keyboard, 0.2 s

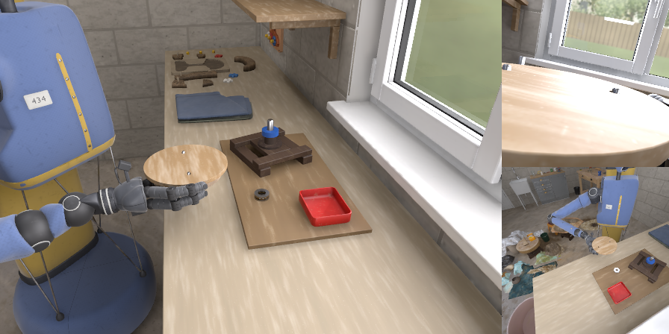R -144 493 769, 94 -6 34, 33 -15 -93, 110, tips 0 -69 176, 15 76 178, -15 52 178. Base. Camera 1362, 0 51 86, 100 1 0

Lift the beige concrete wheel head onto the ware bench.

> a15 f32 s17 e1 x15
